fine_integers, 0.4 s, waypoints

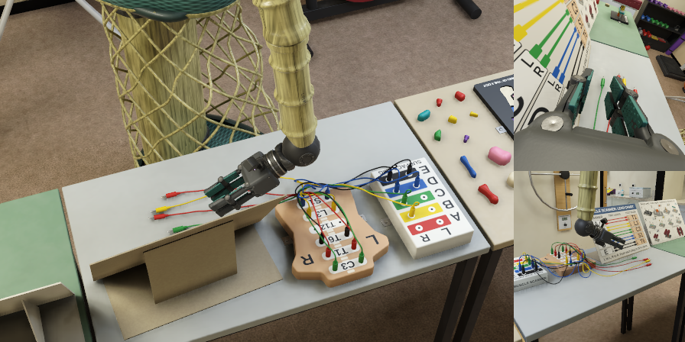R 457 -582 104, -59 -65 -48, -74 68 -1, 32. Camera 1133 -1498 1464, -35 57 -74, 86 50 -2
45740,-58164,10363,8447,-19320,5092,3205

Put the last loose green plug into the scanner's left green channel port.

39411,-62258,4913,8154,-17938,5815,3205
